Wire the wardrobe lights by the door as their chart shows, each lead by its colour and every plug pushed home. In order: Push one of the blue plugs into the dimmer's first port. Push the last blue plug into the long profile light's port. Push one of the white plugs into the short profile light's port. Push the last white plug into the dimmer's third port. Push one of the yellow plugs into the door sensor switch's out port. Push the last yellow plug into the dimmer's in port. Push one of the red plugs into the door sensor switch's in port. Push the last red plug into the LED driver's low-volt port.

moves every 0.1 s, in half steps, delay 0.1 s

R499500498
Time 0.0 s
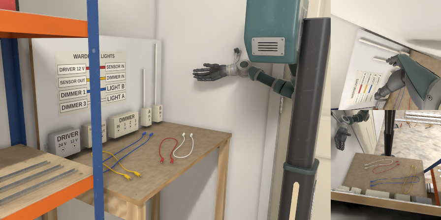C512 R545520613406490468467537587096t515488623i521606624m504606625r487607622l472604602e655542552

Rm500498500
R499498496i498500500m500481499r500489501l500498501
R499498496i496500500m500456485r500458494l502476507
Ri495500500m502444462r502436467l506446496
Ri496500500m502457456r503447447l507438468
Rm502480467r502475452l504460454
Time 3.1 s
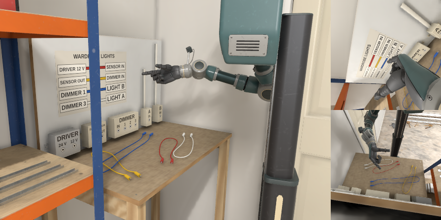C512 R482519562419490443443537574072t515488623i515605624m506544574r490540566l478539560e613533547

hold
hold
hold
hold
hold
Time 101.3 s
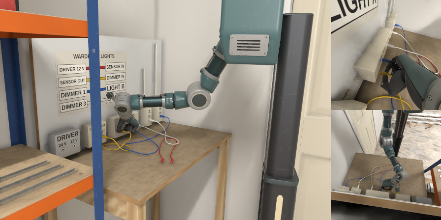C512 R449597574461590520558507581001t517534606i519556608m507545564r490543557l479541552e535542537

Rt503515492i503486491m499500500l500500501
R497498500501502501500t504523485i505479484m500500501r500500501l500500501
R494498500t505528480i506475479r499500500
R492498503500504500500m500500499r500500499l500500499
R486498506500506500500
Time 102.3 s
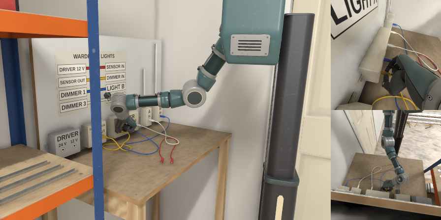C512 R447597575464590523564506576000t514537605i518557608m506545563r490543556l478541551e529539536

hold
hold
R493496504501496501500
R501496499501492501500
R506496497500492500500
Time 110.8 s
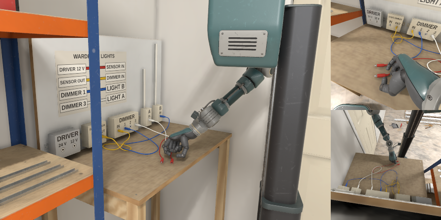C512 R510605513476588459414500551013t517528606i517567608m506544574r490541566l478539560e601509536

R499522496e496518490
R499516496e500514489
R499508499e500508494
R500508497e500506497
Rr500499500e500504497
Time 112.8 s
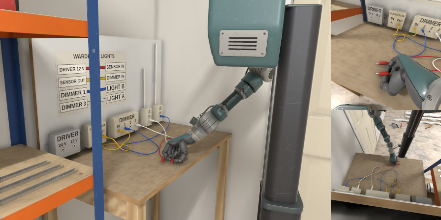C512 R509608513476588460414500551003t518533605i518559606m506544571r490540563l479539557e600511535

hold
Ri500497500m500500497r500500497
R501506499m500500497r500501497l500501498
R501502499t500504499i501496499m500500497
R500490500t500506498i501494498m500500497r500501498l500501498
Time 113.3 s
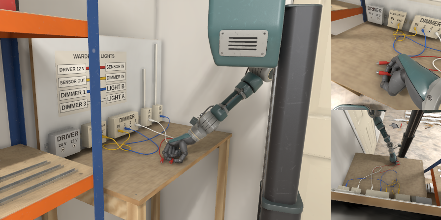C512 R509608513476588460414500551001t519534605i519557607m507544567r490540559l479540554e600511535

R499470501t500507497i501493497m500500497r500501498l500501498
R490448504500506500500t500506498i501494498m500501498
R477436503500516500500t500504498i501497499m500501498
R452442509500534500500t499503499m500501500r499501499
R432454515500550497500
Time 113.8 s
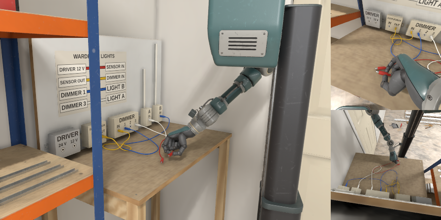C512 R504596515472588463421500561001t518534606i519556607m507545563r490541557l479541552e599505541

R420470519500560497500i500497499m500500501
R417482519499564496500t500505498i500496499r500501500
R417490519499564496500t501504498i500497499
R417492519500564497500t501505498i501496498m500500499r500501499e439608431
R415498520500564497500t501504498i501497498e420606424
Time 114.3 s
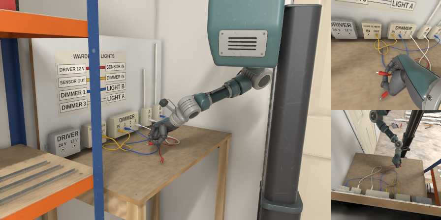C512 R482592521458589482465503594001t518534606i519557608m507545564r490542557l479541552e588527529

R414500519499564499500t500503498e402598420
R414502519499564499500t500504498i500496498e386584419
R412502520499564499500t500505498e374566420
R412502520499564499500t500506497i500495497e361546425
R412504520499564499500t500507497i501494497l500501499e355526433
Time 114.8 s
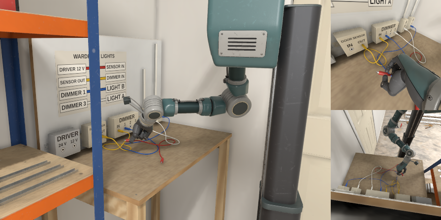C512 R462592526456590503516505599001t518534606i519556607m507545563r490542556l479541552e558547508

R418506520499558499500
R424508520497552500500t501508496
R435510517497542500500i502492496
R448512516500532500500
R463516514500518500500
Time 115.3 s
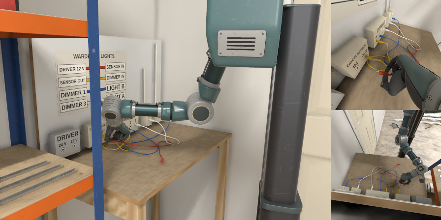C512 R440595533462590521561507579001t518535606i520556607m507545563r490543556l478542551e526546497

R476518510500508500500
R489512506t500507497i500494497m500500499
R497502500t500504498i500496498
Rm500500501l500499501
Rr500500501
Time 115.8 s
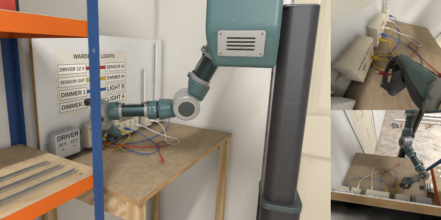C512 R437598535463590522564507577001t518534606i519556607m507545563r490543556l478542551e520543496

Rt500504498i500497499m500500502
Rr500500501l501500501
hold
R504498499
hold
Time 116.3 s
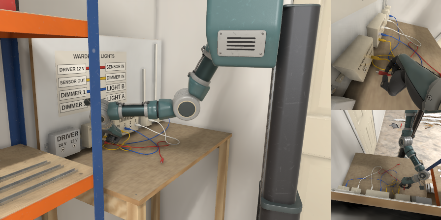C512 R437598535463590522563507577001t518534606i519556608m507545564r490542557l478541552e521544496

hold
hold
R490498501500498500500
R479496507500496500500
R475496511
R477496511
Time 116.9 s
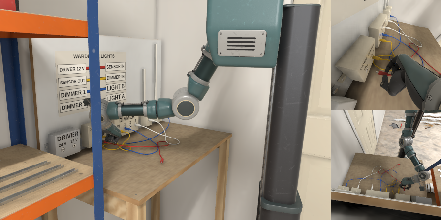C512 R434597536463590522562507578001t518534606i519557608m507545564r490543557l478541552e518542497

R483498509
R486496506
R489498506
R490498504
R492498503
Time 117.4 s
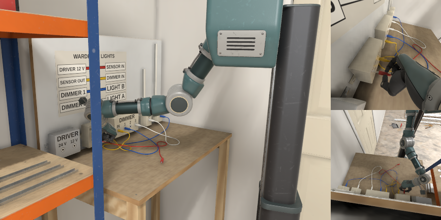C512 R430597539463590522562507578001t518534606i519557608m507545564r490543557l478541552e513539497

R493498501
Ri501496498
Ri501495497
R499498499t502505498i501494497m500500499r500500499l500500499
Rt502506497i501494496
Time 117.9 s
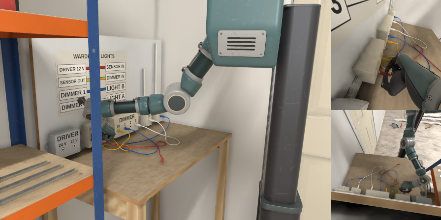C512 R429597539463590522562507578001t517535606i519556608m507545564r490543557l478541552e512539497

Rt502510496i501491495
Rt503518490i503483489m500500501r500500501l500500501
R497498500t505527482i506476481r500500501
R496498501t505527481i506475479m499500500r500501500l501500500
R493498504t505528480m500500499
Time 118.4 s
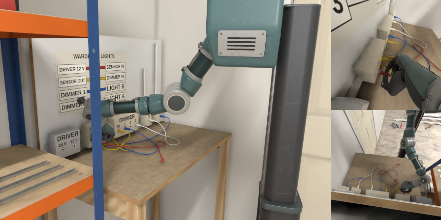C512 R428597539463590522562507578000t517536606i518556608m506545564r490543557l478541552e511538497

R487496510500502500500i507474477r500501499l500500499
R483496511500504500500r500500499
R482496513m500500499
R480496514501502501500
R482496513
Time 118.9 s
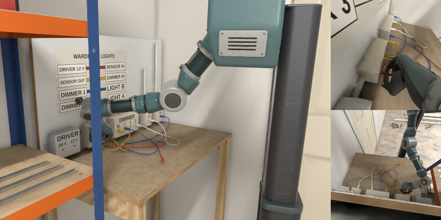C512 R426598540464591522563507577000t515537605i518557608m506545563r490543556l478541551e507535497

Ri507474478
hold
R487498510
R489498509
R497498506
R504498501500498500500
R507498499500498500500
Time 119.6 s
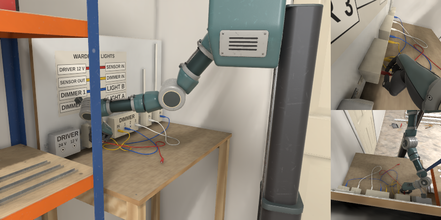C512 R426597540463590522563507577000t514537605i518557608m506545563r490543556l478541551e508536497

R507498499
hold
hold
R501500501t503515491i503485490
R499500501500500500500t499500500i500499500
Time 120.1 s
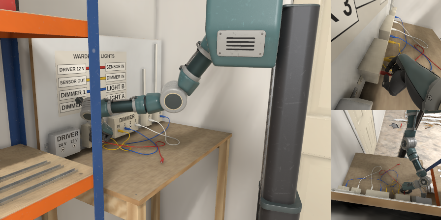C512 R426597540463590522563507578000t515537606i519557608m506545563r490543556l478541551e509537497

Rt500499500i500501500
Rt500498500i499502500
Rt501498500i500502500
R503498497t501498500i500503500
R510486493t501492500i499508499m500499504r500498503l500500501
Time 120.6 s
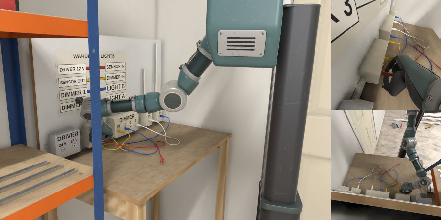C512 R426597540463590522563507578003t515534606i518559609m506545563r490543556l478541551e509537497

R517472489t502493500m500498507r500497504l501498505e520510508
R527464481t502496500i499505499m500498508r500498507l500499504
R535460476i500501500m500500506
R538466476m500501505r500500504l501499503
R534474477
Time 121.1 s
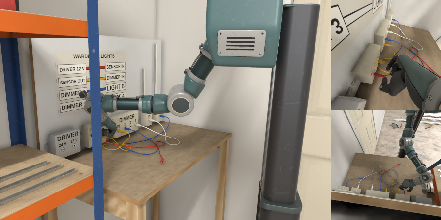C512 R434588536463590522562507578012t517528606i517566608m506543573r490540564l478539557e518542498

R520486486r500500502l501499503
R508496494r500500502
R501498499l500500502
hold
R504498496500498500500t501499500
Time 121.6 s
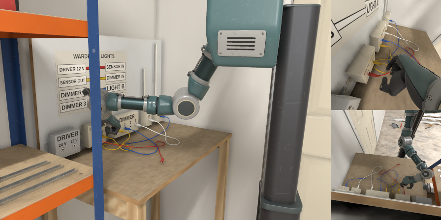C512 R435588535463590522562507578012t517528606i518566608m506544574r490540566l479539560e520543498

R521500496500488500500
R540500494501474501500t500499500
R564500493503460500500
R578498487503448500500e626518549
R589498484504440501500e645502564
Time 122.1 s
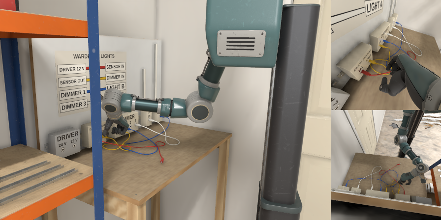C512 R447588533458590512540506592013t517527606i518566608m506544574r490540566l479539560e540548504

R593498482504436501500e653482573
R595498481504432501500
R593498482501432501500
R595498484501432501500
R593500482503432503500e621392591
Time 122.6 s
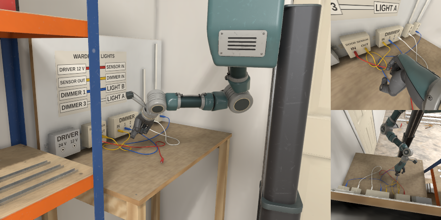C512 R471587528457590489481504598013t517527606i518566608m506544574r490540566l479539560e578536523

R595502481501432504500e598374591
R592504481500434503500e577368582
R588506482500436503500e553374566
R582510482500438503500e536392549
R572518484500446503500e524422530
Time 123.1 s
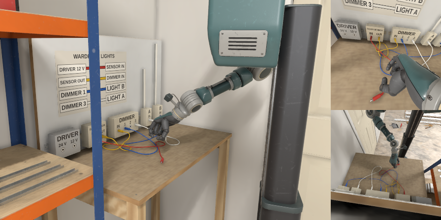C512 R497589523470589465426501567013t517527606i518566608m506544574r490540566l479539560e597505542

R559524485500456503500e517454514
R537532491500472503500
R517538494499486501500
R503526497
R500510497
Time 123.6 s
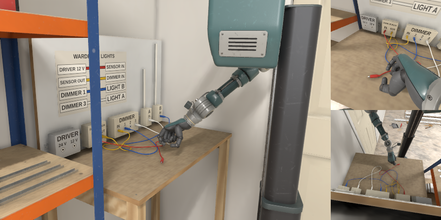C512 R504596521475588460415500553013t517527606i518566608m506544574r490540566l479539560e599502542

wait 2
R499500499
hold
R497504494
R493510484
R486518475
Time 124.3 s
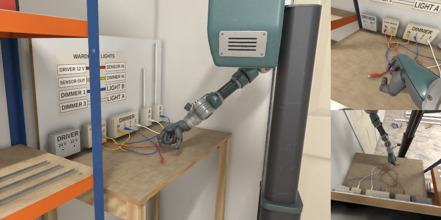C512 R504597520475588460415500553013t517527606i518566608m506544574r490540566l479539560e599504541

R481524468
R481528470
R486532475
R490532482501502499500
R494528489
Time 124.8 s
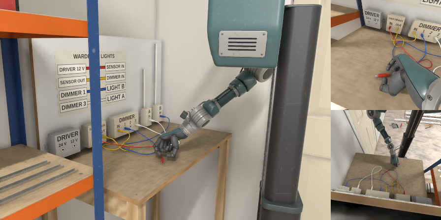C512 R500606513475588460416500554013t517527606i518566608m506544574r490540566l479539560e596513537

R497524494
R497518497
R500512497
Rt500500501
Ri500501500
